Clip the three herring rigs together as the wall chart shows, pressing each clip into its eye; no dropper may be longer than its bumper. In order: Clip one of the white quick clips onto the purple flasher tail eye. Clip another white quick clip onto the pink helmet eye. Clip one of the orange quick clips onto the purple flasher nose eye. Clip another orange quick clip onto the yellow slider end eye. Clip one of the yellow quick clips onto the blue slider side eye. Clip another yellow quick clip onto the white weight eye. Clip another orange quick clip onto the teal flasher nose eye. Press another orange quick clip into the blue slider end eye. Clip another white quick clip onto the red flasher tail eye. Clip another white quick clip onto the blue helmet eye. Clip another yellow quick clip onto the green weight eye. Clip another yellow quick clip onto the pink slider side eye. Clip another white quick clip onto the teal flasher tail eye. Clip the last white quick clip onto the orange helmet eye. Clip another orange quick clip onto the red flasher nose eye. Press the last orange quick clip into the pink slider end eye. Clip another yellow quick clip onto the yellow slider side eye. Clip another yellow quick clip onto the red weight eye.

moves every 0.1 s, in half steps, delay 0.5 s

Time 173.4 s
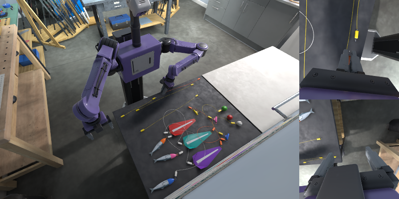C554 R441671319500600500416500446094e451606402 L530720423470594482451501587011e606668491

L631490397e489496456
L633502397
L633516397498502498500
L631532399
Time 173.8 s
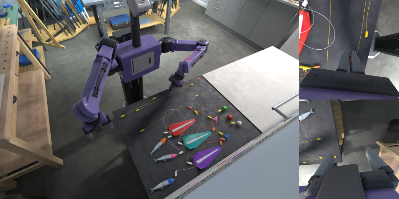C554 R441671319500600500416500446094e451606402 L545705411470594483452500588011e606662491

L625550401
L614576411
L598600422498500498500
L573618444
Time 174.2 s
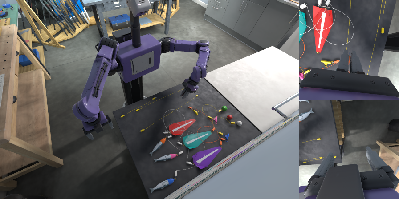C554 R441671319500600500416500446094e452606402 L565702396469594484453499588011e604660485

L547620463
L524602483
L510576494500500498500
L504546498
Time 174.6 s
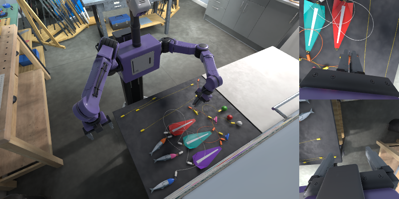C554 R441671319500600500416500446094e452606402 L584708380469594484454500589011e600661473

hold
L500510500
hold
hold
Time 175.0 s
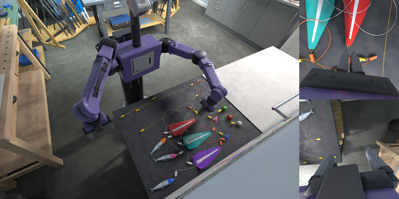C554 R442671319500600500416500446094e452606402 L594725373469594484454500589011e596668464

hold
L494502498
L490504496
L484508494
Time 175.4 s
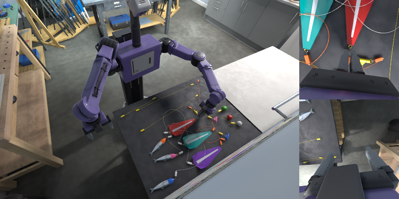C554 R441671319500600500416500446094e451606402 L594731373469594484454500589011e595671463

L482510494
L486516496
L492520498
L498524498
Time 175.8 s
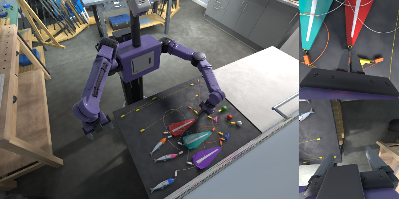C554 R441671319500600500416500446094e451606402 L594731373469594484454500589011e595671464

L500526498
L500530498
L500538498
L500544496
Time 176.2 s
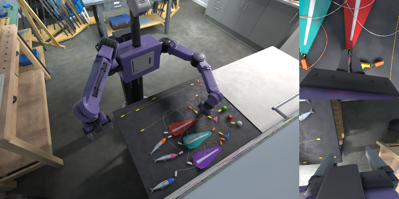C554 R441671319500600500416500446094e451606402 L591733372469594484454500589011e594672463

L500550496
hold
hold
hold
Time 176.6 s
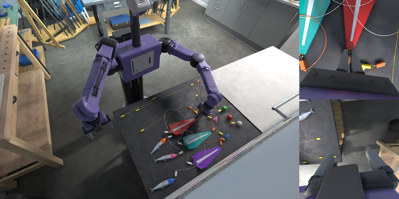C554 R441671320500600500416500445094e452606402 L591735372469594483454501589011e594673462

L502542498
hold
hold
L502546498
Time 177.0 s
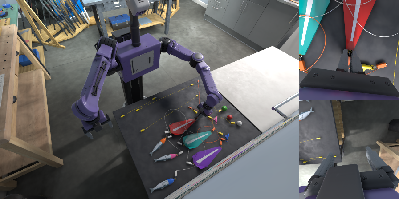C554 R441671320500600499416500445094e452606402 L591736371470594483454501589011e594674462

L502552500
hold
hold
hold
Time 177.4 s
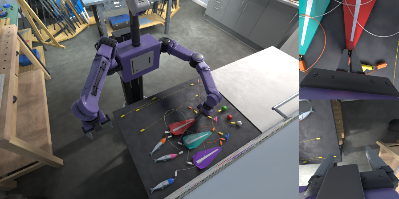C554 R441671320500600499416500446094e452606402 L591736371470594483454501589011e594674462

hold
L502552502
L504552502
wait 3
L502522502
L500496500
L500490500
hold
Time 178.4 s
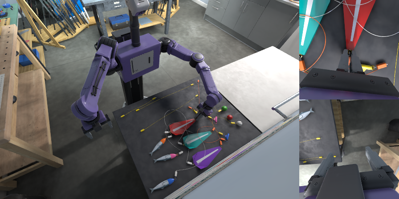C554 R440671320501600499416500446094e451606402 L591736371470594482454502589011e594674462

hold
L498492502500500500510
L498496500500500500507
hold
hold
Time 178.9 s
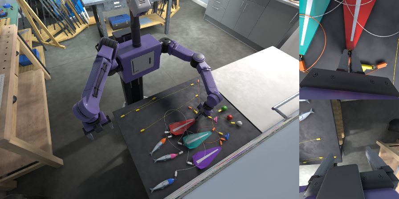C554 R442672319500600500416500445094e451607402 L591736371469594484454500589011e594673462

L500498500
L500488500
L502476502
L512470506
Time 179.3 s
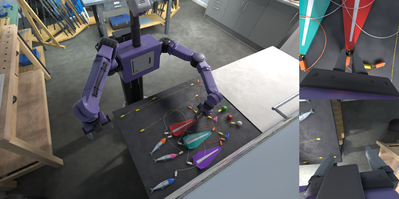C554 R441671319500600500416500446094e451606402 L591734372469594484454500589018e594672462

L524472513
L536480519
L541486523
L541490521
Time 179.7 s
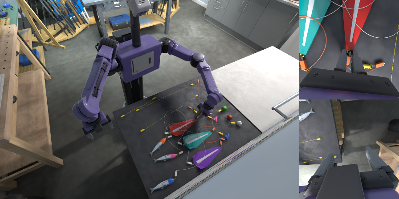C554 R441671319500600500416500446094e451606402 L591733371469594484454500589018e594672462

L534494517
L522496511
hold
hold
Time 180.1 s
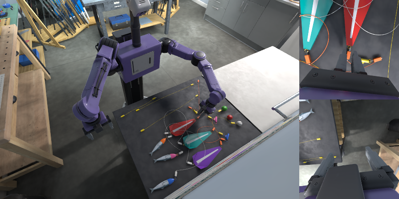C554 R441671319500600500416500446094e451606402 L595729373470594484454500589018e595670464

hold
hold
hold
L498502500500500498500
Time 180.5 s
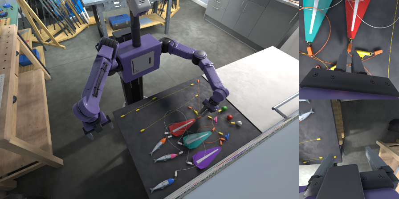C554 R441671319500600500416500446094e451606402 L600728376469594484454500589018e597669466

L492506496504502490500
L486512492511504478500
L478516485517504466500
L472520483521504461500
L472520483519504458500
L476518485517504460500
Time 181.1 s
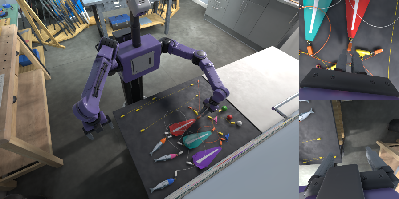C554 R441671319500600500416500446094e451606402 L600728376470594484454500589018e597669466

L484512490513502472500
L492506494
hold
L500500500500500498482
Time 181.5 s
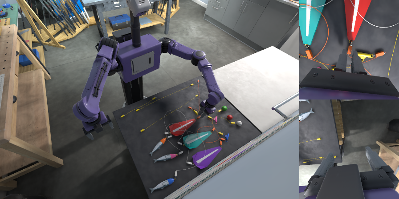C554 R441671319500600500416500446094e452606402 L597731374485599493456500590018e594667461

hold
L500500500
hold
hold
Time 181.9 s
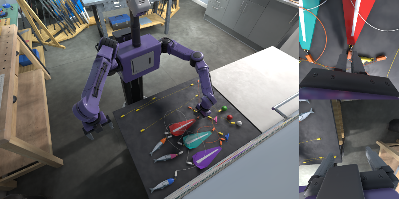C554 R441671319500600500416500446094e451606402 L594733372500600500457500590018e589665455

L500508500
L500516500
L500522500
L500524500
L500528500
L500532500
